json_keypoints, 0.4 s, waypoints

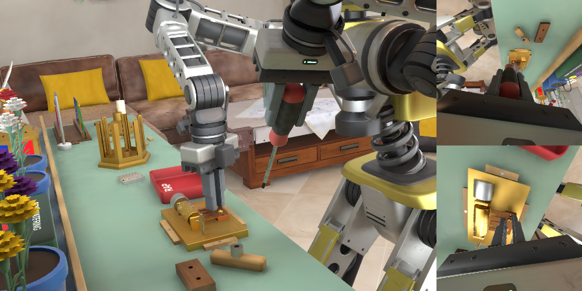R 350 -19 37, 0 0 -100, -89 -46 0, 13. L 328 225 241, -1 -53 -85, 97 -21 13, 29. Base. Camera 648 797 388, -35 -90 -27, -92 38 -9
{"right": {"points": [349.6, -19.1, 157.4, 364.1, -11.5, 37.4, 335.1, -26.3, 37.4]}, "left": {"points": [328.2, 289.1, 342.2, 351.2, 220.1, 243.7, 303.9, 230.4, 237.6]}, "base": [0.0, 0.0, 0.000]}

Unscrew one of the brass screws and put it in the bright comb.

{"right": {"points": [349.4, -19.3, 156.8, 360.1, -12.4, 36.8, 338.9, -25.8, 36.8]}, "left": {"points": [328.3, 289.0, 342.6, 346.5, 221.0, 243.5, 308.8, 229.1, 238.6]}, "base": [-0.2, 0.0, 0.000]}
